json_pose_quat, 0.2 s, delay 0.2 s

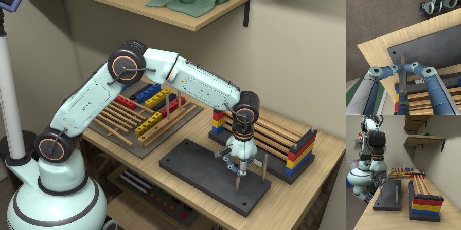R 299 -471 164, -1 1 -100, 72 70 0, 8, tips 0 -12 145, 10 6 145, -10 6 145. Base. Camera -426 -884 1033, 57 55 -61, 67 -74 -4
{"arm": {"position": [0.299, -0.471, 0.164], "rotation": [0.004, -0.388, -0.921, -0.001], "gripper": 0.008, "thumb": [0.000, -0.012, 0.145], "index": [0.010, 0.006, 0.145], "middle": [-0.010, 0.006, 0.145]}, "base": [0.000, 0.000, 0.000]}

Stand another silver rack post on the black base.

{"arm": {"position": [0.292, -0.506, 0.154], "rotation": [0.003, -0.394, -0.919, 0.006], "gripper": 0.000, "thumb": [0.000, -0.008, 0.143], "index": [0.002, 0.002, 0.141], "middle": [-0.004, 0.003, 0.142]}}
